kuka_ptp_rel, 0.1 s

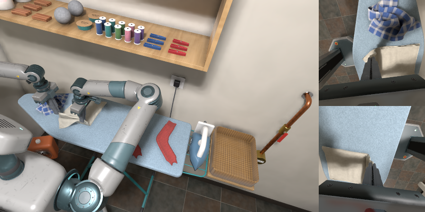R joints 112 16 -100 113 -73 70 5, 478 50 962, 1 16 -99, -100 2 0, 3. L joints 121 50 -113 125 -70 72 -23, 481 210 963, -1 -16 -99, 100 -2 0, 3. Torso joints 611. Base. Camera -109 -448 1844, 69 9 -72, 25 -96 11

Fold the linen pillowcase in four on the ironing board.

R: PTP_REL {A1 -0.01, A2 -0.30, A3 -0.91, A4 1.38, A5 -0.94, A6 -1.24, A7 1.52}
R: GRIP(0.6)
L: PTP_REL {A1 -0.07, A2 0.24, A3 -1.00, A4 1.50, A5 -1.12, A6 -1.10, A7 1.06}
L: GRIP(5.3)
